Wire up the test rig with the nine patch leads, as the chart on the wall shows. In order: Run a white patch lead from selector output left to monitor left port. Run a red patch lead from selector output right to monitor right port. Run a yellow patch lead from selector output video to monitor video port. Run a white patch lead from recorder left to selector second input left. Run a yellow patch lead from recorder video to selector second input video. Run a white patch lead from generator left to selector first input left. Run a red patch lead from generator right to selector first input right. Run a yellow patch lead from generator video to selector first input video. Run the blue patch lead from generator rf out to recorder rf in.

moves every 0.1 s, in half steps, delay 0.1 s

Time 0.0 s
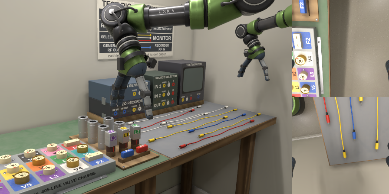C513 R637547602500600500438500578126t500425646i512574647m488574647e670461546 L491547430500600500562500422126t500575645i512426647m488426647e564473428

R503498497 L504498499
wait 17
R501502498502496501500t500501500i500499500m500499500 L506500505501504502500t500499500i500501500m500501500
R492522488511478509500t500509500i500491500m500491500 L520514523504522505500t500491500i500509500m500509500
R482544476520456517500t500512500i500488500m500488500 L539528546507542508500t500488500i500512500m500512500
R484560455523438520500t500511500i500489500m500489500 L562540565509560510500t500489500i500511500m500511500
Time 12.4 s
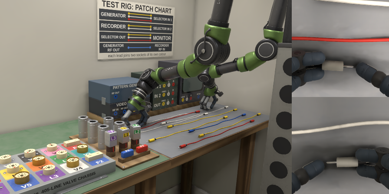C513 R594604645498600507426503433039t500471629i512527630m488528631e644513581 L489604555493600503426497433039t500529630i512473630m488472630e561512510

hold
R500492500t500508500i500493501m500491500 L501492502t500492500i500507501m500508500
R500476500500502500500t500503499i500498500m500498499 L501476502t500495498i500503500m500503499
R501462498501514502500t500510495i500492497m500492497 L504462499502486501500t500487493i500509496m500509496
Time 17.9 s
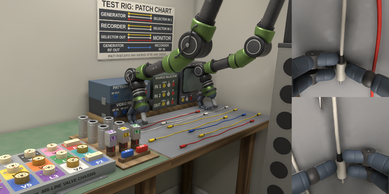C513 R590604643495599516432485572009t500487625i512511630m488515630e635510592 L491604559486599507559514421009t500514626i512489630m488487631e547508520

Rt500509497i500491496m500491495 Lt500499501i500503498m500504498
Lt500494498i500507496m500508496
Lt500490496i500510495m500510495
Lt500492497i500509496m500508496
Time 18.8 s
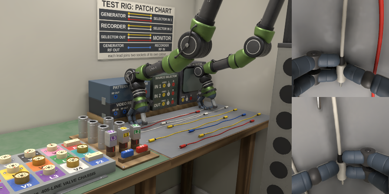C513 R590605644495599516433485572004t500490624i512510628m488512629e635510592 L490605559485599507559514421004t500512624i512491628m488490629e547508520

R502474493 L506474498
R505464488 L513464496t500493498
R509454476t500508496i500491495m500491496 L524452489t500496499i500506497m500506497
R511454476 L525454486
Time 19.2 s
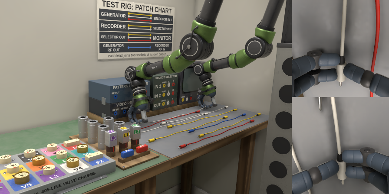C513 R590600643495599516432485572004t500490625i512510630m488512629e638511588 L491600559485599507559514420004t500512626i512491629m488490630e551510517

R509468483 L517468488t500495498
Lt500494498i500507497
Lt500495498
Lt500494498
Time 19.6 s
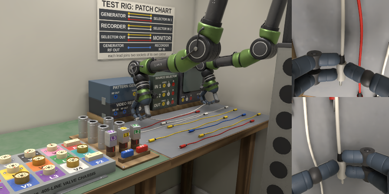C513 R591595640495599516432485572004t500490626i512510630m488512630e641512586 L494595558485599507559514421005t500513627i512491630m488490630e554511514

hold
R501500498
R508494477503492503500 L520494483502508499500
R521486433511474507500 L554484450506524500500
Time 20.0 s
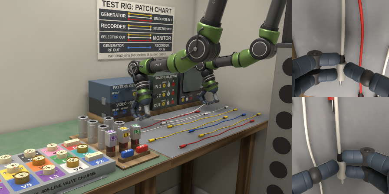C513 R591596640495599516432485572004t500490626i512510630m488512630e641512586 L494595558485599507559514421005t500513627i512491630m488490630e554511514

R534476391517454507500 L591476422512544498500
R542466366518440505500 L619468409515558500500t500493496i500508496m500507497
R535462376515432502500 L626464434516566499500t500492495i500509495m500508496
R517466413513426496500 L622464488519572500500t500491494i500510494m500509495
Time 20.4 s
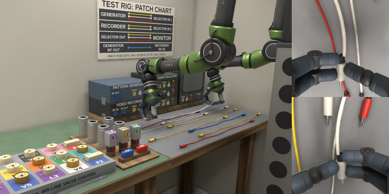C513 R596591623487597522417477551004t500490626i512510630m488512630e659513570 L509591546489598516538519410004t500512627i512492631m488490630e575513496

R495472458510422491500 L608470546518574499500t500490494m500510494
R477478492505422484500 L596474596518576499500i500510494m500510495
R467480514502422479500 L589478621518576499500
R461482524499424475500 L585480633518574499500
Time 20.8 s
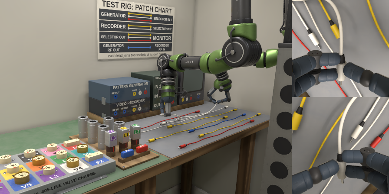C513 R595587615483596520402481509004t500490626i512510630m488512630e663512570 L527586554499596529498529404004t500512626i512492630m488491630e579512488

R459484529498424473500 L580484639520574498500
R456490532496424474500 L576490644520572498500
R450500541497426476500 L565500650520572498500
R441514554498426480500 L551514658518570499500
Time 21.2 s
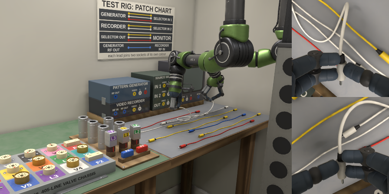C513 R588584620490599513406495466004t500490626i512510630m488512630e653513574 L540584577513592536459539417004t500512626i512492630m488491630e572513495

R437524559500434485500 L532524653516564497500
R437528561501446491500 L513528638514552498500
R440528558501462496500 L493526613510536499500
R446524554502478499500 L476524585
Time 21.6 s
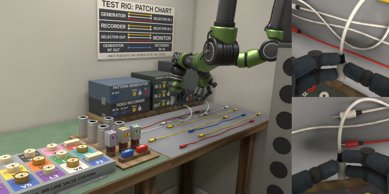C513 R577588630495599509424502435004t500490626i512510630m488512630e642512579 L546588602528589537434546440004t500512626i512492630m488491631e566512513

R457520545 L470520557
R475510527 L476512530502502499500
R491504511 Lt500491496i500510495m500509495
Lt500494497i500508496m500507496
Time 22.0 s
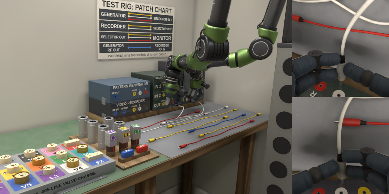C513 R571592637494599509429502430004t500490626i512510629m488512630e635511583 L541591612530588537431547445004t500512626i512492630m488491631e563510522

hold
hold
Lt500493497
hold
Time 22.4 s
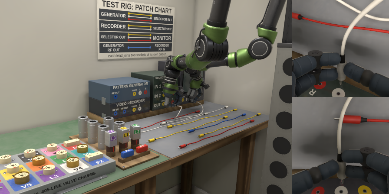C513 R571592637494599509429502430004t500490626i512510630m488512630e635511583 L541591612530588537431547445004t500513627i512492631m488491631e563510522

L500498500
L500498500
hold
hold
R496500507 L498498507501502502500
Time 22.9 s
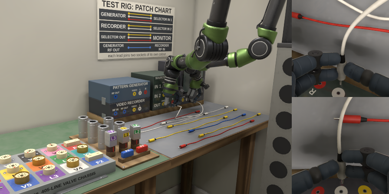C513 R571592638494599509429502430004t500490626i512510630m488512630e635511583 L541591612530588537431547445004t500513627i512492631m488491631e563510522

R491500517 L493496512501504502500
R487500521 L488496516
R487500519 L486496517
R490498514 L489498512
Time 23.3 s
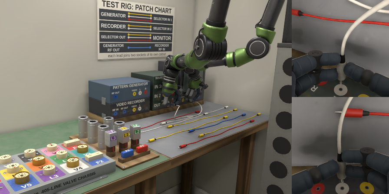C513 R569592640494599509429502430004t500490626i512510630m488512630e633511585 L539591614530588537430546446004t500513627i512492631m488491631e562510525

R491498511 L492498509
R492498509500500500500 L494498508
R492496507 L494498506
hold
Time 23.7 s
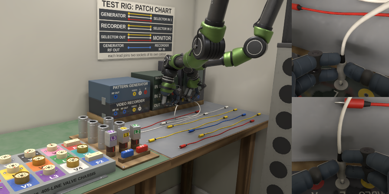C513 R567592642494599509429502430004t500490626i512510630m488512630e631510586 L538590616530588537430546446004t500513627i512492631m488491631e561509527

hold
hold
R495496504 L495498506
R490496509 L492496509
R488496510 L491496511t500492496
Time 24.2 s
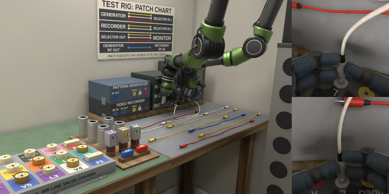C513 R567592642494599509429502430004t500490626i512510629m488512630e630510587 L537590616530588537430546446004t500513627i512492631m488491631e561509528

R488496510 Lt500491495i500509495m500508495
R493496504 Lt500490494i500510494m500509494
R496496501 L501498502t500489493i500511493m500510494
L500498500t500489494
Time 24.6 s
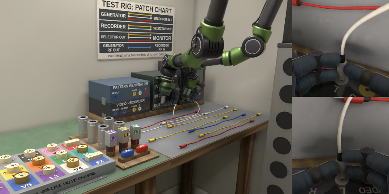C513 R566592643494599509429502430004t500490626i512510629m488512630e629509587 L537590617530588536430546446003t500512627i512492631m488491630e560508528

hold
hold
R498496501500500500500
hold
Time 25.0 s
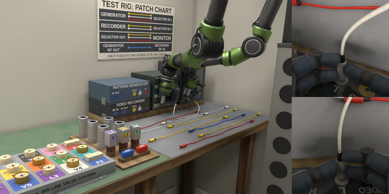C513 R566592643494599509429502430004t500490626i512510629m488512630e629509587 L537590617530588537430546446003t500512627i512492631m488491630e560508528

hold
Rt500507497i500492496m500492496 Lt500491495i500509494m500508495
Rt500502500i500498499m500497498 Lt500497499i500502497m500502498
Rt500495503i500504501m500503500 Lt500503502i500494499m500495500
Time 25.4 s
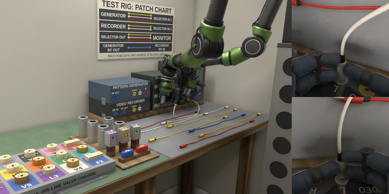C513 R566591643495599509429502430004t500490626i512510630m488512630e629509587 L537590617530588537430546446003t500512627i512492631m488491630e560508528

Rt500493503i500507501m500505500 Lt500506502i500492499m500492500
Rt500493503i500507501 Lt500506502i500492500m500492500
Rt500495502 Lt500505502i500495501m500495501
Rt500498501i500502500 Lt500502501i500498501
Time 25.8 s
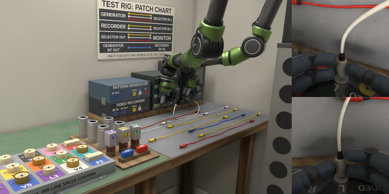C513 R566591644494599509429502430015t500484629i512515631m488516630e629509587 L536590617530588537430546446015t500517629i512485630m488485630e560508528

Lt500500501m500500501
R503500495502498501500t500501500i500499500 L505502494503500503500t500499500m500501500
R504502493506494505500i500499500 L505506494509496510500i500501500
R506502492508492506500 L505508494512494511500
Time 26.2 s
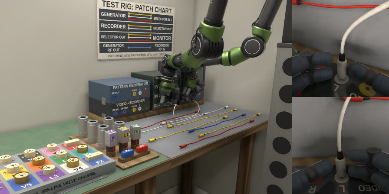C513 R566591643494599509429502430018t500482630i512517631m488517630e629509587 L537590617530588537430546446018t500518630i512483631m488483631e560508528

hold
L503500497506498505500
hold
R500500500500498500500
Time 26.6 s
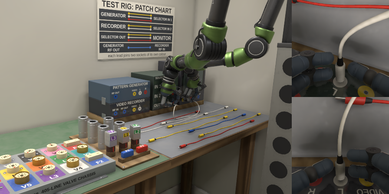C513 R566592643491599512431503428017t500483630i512516631m488517630e632510585 L537591617524587542429546447017t500518630i512484631m488484631e562510524

hold
hold
hold
hold
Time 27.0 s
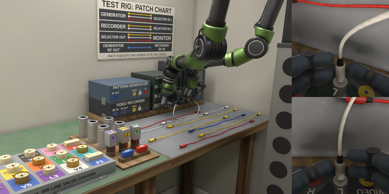C513 R566592643491599512432503427017t500483630i512516631m488517630e632510585 L537591617524587542428546447017t500518630i512484631m488484631e562510524

hold
L501500498
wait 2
Rt500505500i500495500m500495501 L501498498t500494500i500505500m500506500
hold
Rt500506500i500495500m500495500 Li500505500
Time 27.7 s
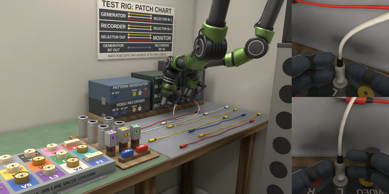C513 R566592643491599512432503427013t500485630i512514631m488515631e632510585 L537591617524587542429546447012t500515630i512486631m488486631e562510524

Rt500506500i500495500m500494500 Lt500499500i500505500
Rt500500499i500497499m500499499 Lt500500499i500505500m500500499
Rt500509494i500493496m500492496 Lt500494497i500503498m500504498
Rt500518487i500486492m500486492 Lt500485491i500509494m500511494
